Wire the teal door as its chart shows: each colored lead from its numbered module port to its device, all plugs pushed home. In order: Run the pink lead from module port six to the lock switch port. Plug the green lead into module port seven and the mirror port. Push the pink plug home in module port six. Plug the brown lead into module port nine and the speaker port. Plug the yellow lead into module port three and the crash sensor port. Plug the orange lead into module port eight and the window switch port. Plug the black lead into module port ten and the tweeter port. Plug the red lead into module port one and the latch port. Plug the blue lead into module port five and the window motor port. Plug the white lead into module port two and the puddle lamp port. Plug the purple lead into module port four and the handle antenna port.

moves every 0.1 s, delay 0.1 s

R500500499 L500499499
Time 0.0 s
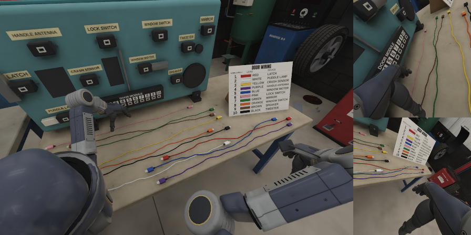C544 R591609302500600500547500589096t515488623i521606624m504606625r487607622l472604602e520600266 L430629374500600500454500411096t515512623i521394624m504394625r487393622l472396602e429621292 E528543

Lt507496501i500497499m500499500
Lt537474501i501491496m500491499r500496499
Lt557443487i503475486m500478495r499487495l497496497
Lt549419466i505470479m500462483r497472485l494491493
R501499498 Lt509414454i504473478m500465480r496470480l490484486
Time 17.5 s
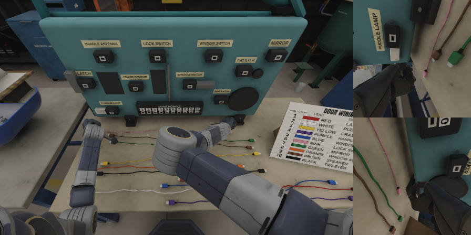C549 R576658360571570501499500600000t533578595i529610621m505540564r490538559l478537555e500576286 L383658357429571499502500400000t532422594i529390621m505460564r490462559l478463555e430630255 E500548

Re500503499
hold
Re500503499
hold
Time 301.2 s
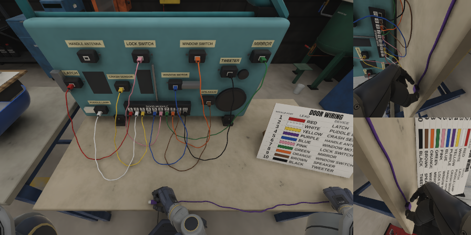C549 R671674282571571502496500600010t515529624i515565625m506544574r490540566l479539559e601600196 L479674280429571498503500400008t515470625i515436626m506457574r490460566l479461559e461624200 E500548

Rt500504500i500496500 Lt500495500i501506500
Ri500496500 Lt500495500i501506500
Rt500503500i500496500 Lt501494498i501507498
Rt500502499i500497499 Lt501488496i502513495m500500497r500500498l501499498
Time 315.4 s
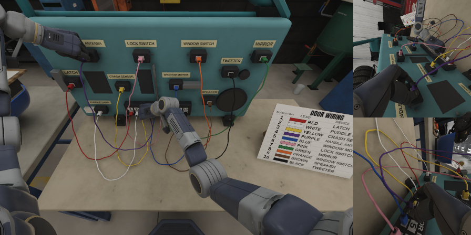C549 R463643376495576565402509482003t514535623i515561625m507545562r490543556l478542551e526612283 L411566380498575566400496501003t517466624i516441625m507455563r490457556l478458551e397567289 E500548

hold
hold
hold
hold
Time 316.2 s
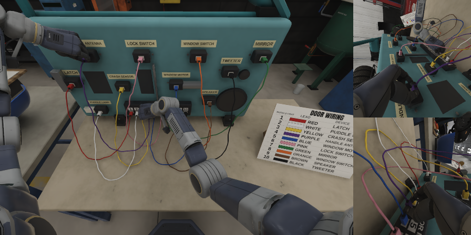C549 R463643377495576565402509482002t519536623i515561625m507545562r490543556l478542551e526612283 L411566380498575566400496501003t517466624i516441625m507455563r490457556l478458551e397567289 E500548

Rt502527488i506472487
hold
hold
hold
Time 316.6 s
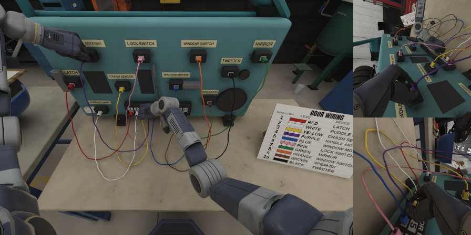C549 R463643377495576565402509482002t521536623i515561625m507545562r490543556l478542551e526612283 L411566380498575566400496501003t517466624i516441625m507455563r490457556l478458551e397567289 E500548

hold
hold
hold
hold
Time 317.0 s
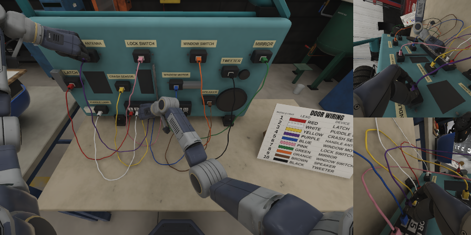C549 R463643377495576565402509482002t522536623i515561625m507545562r490543556l478542551e526612283 L411566380498575566400496501003t517466624i516441625m507455563r490457556l478458551e397567289 E500548

hold
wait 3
R500500497502505503500
R500501495504510505500t498522490i504476490
R499502494505511506500t498520492i504478492
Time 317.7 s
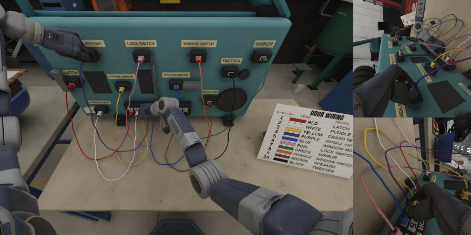C549 R463644376497574567401507488002t522536623i516561625m507545562r490543556l478542551e526615280 L411566380498575566400496501003t517466624i516441625m507455563r490457556l478458551e397567289 E500548

R499501495505511506500t498518493i500479492
R500501497503507504500t503517493
Rt505516494i500480493
Ri501482493
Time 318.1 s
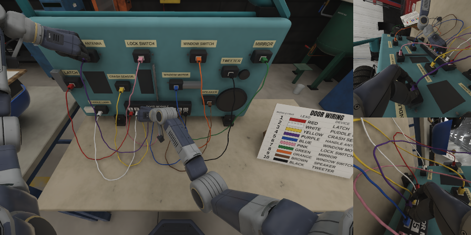C549 R463644375500571571400500500003t519536623i517562626m507545562r490543556l478542551e527618275 L411566380498575566400496501003t517466624i516441625m507455563r490457556l478458551e397567290 E500548

Rt501515495
Ri502483494
Ri503485495
Rt499515494
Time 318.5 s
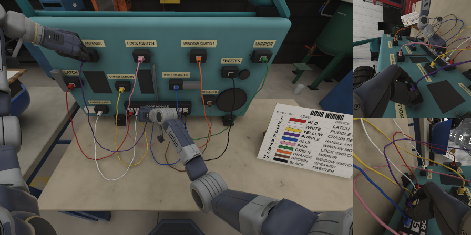C549 R463644375500571571400500500002t522536623i515561626m507545562r490543556l478542551e527618275 L411566380498575566400496501003t517466624i516441625m507455563r490457556l478458551e397567289 E500548

hold
hold
hold
hold
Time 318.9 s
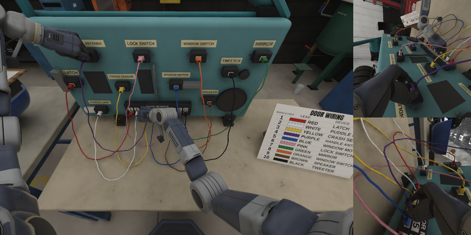C549 R463644375500571571400500500002t522537623i516562626m507545562r490543556l478542551e527618275 L411566380498575566400496501003t517466624i516441625m507455563r490457556l478458551e397567289 E500548

hold
R502499501497495497500
R502498504494489495500
R503497506493486494500
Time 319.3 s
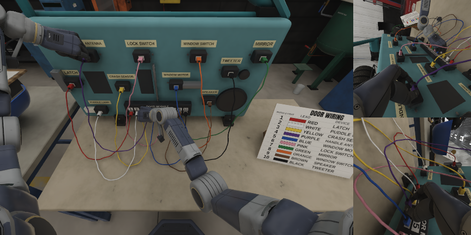C549 R463644375499573569400503495002t522537623i516562626m507545562r490543556l478542551e526615279 L411566380498575566400496501003t517466624i516441625m507455563r490457556l478458551e397567290 E500548

R503497504493487494500
R502497502495492496500
hold
hold
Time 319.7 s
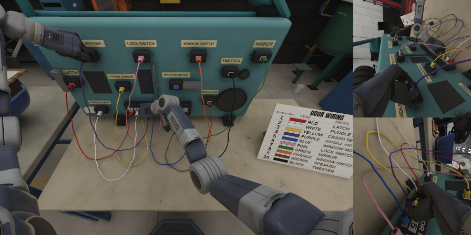C549 R463644377494578562403509479002t522537623i516562626m507545562r490543556l478542551e526609286 L411566380498575566400496501003t517466624i516441625m507455563r490457556l478458551e397567289 E500548

hold
hold
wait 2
R501499502500498500500
R501499505500496499500
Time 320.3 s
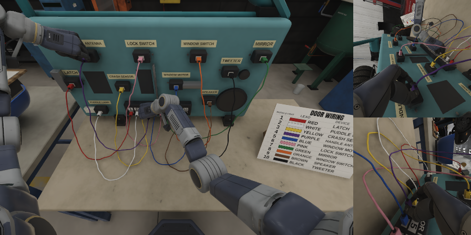C549 R463644377494578562403509478002t522537623i516562626m507545562r490543556l478542551e525608287 L411566380498575566400496501003t517466624i516441625m507455563r490457556l478458551e397567289 E500548

R501499506
R501499505
R501499506
R501499506
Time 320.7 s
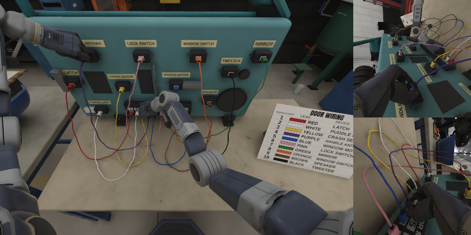C549 R463644380493579561404510476002t523537623i516562626m507545562r490543556l478542551e525605290 L411566380498575566400496501003t517466624i516441625m507455563r490457556l478458551e397567289 E500548

R502499505
Rt496513495
hold
hold
